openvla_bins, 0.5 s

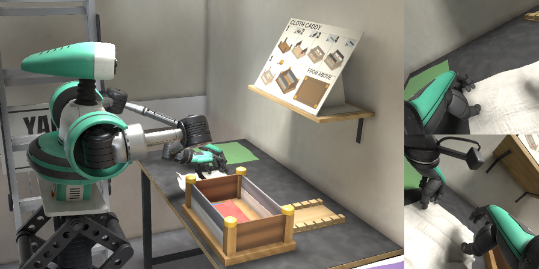R 39 156 1907, 42 79 44, 82 -54 19, 58, tips 15 10 124, 24 83 126, 6 83 125, -10 40 66, -21 39 60. L 59 156 2077, 9 99 12, -92 12 -36, 40, tips 15 -19 124, 24 -74 125, 6 -74 125, -10 -40 66, -21 -39 60. Base. Camera 1660, 2 -94 -34

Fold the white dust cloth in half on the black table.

96 130 129 121 117 160 155 128 128 128 128 128 128 128 128 128 128 128 128 128 128 128 128 128 128 128 128 128 113 128 128 128 128 128 128 129 127 129 128 128 128 128 128 128 128 128 128
